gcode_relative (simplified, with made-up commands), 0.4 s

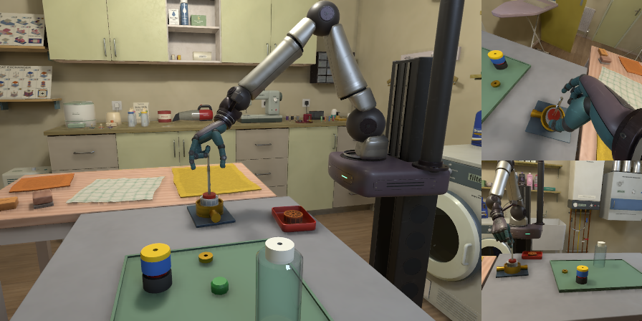R 560 65 978, -5 40 -91, 99 13 0, 47, tips 15 4 124, 15 89 125, 6 43 74, -10 40 66, -22 39 59. Base. Camera 549 941 1187, -9 -97 -22, -100 10 0

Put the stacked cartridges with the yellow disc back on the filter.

G91 G1 X8.6 Y30.1 Z57.9 A1.0 B0.0 C3.1 S46.5
